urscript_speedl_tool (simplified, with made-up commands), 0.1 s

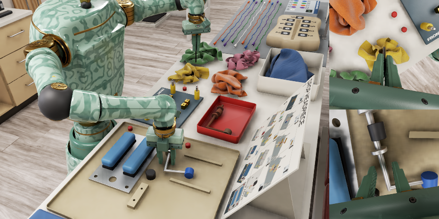R -33 714 734, 0 100 -1, 98 0 -20, 30. L 105 557 1257, -1 100 0, -99 -1 -16, 4. Base. Camera 737, -3 57 82, 100 6 0

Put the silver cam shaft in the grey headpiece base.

right: speedl(in_tool([-0.004, -0.001, 0.004, 0.00, 0.00, 0.00]), a=5)
right: rq_move(255)
left: speedl(in_tool([0.000, 0.000, 0.000, 0.00, 0.00, 0.00]), a=5)
left: rq_move(255)
set_base([0.000, 0.000, 0.00])
